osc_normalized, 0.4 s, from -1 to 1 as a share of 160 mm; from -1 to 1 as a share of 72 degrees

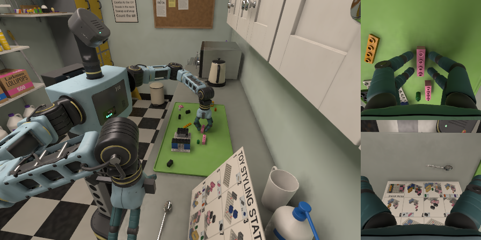R 466 -351 222, 0 0 -100, -25 97 0, 112, tips 19 -95 113, 19 94 113, -19 94 113, -19 -94 113. L 460 308 28, 0 0 -100, 99 12 0, 26, tips 19 22 131, 19 -21 131, -19 -21 131, -19 22 131. Base. Camera 646 -520 636, -31 77 -55, 93 37 0

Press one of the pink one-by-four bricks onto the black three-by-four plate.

[0.000, 0.000, 0.000, 0.000, 0.000, 0.000, -1.00, 0.000, 0.000, 0.000, 0.000, 0.000, 0.000, 0.000, 0.000, 0.000, 0.000, 0.000, 0.000, 0.000, 0.000, 0.000, 0.000, 0.000, 0.000, 0.71, 0.000, -0.030, 0.001, 0.000, 0.033, -0.001, 0.000, 0.033, -0.001, 0.000, -0.037, 0.000, 0.000, 0.000, 0.000]
